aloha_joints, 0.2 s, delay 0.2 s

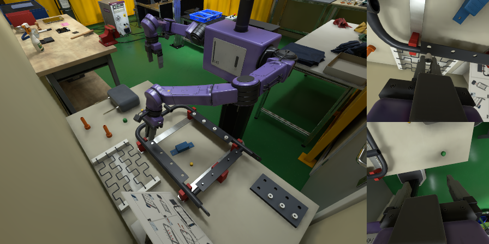R joints 150 96 50 134 -28 -138 94, 340 -351 253, 0 0 -100, 0 -100 0, 94. L joints 94 8 76 64 -75 -83 -95, 643 3 130, 34 1 -94, -2 100 1, 16. Torso joints 756. Base. Camera 848 488 750, -45 -52 -73, -75 66 -2
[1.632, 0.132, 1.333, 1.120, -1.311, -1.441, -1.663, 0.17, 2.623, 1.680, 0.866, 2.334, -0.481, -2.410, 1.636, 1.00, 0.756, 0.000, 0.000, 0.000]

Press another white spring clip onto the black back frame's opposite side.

[1.606, 0.119, 1.335, 1.093, -1.341, -1.412, -1.694, 0.00, 2.623, 1.682, 0.864, 2.334, -0.483, -2.409, 1.634, 1.00, 0.756, 0.000, 0.000, 0.000]
